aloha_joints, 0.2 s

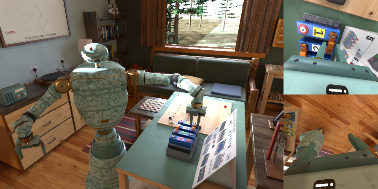R joints 16 52 3 113 164 164 124, 374 -430 49, -9 0 -100, 0 -100 0, 110. L joints 90 72 -76 78 125 -117 3, 484 532 148, -1 0 -100, 66 75 0, 30. Torso joints 306. Base. Camera 1363 -33 802, -88 23 -41, 26 96 -2
[1.566, 1.254, -1.326, 1.358, 2.190, -2.049, 0.059, 0.27, 0.275, 0.902, 0.049, 1.970, 2.864, 2.863, 2.160, 1.00, 0.306, 0.000, 0.000, 0.000]

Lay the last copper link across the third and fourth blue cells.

[1.603, 1.285, -1.313, 1.388, 2.236, -2.115, 0.061, 0.37, 0.274, 0.902, 0.049, 1.971, 2.863, 2.864, 2.161, 1.00, 0.306, 0.000, 0.000, 0.000]
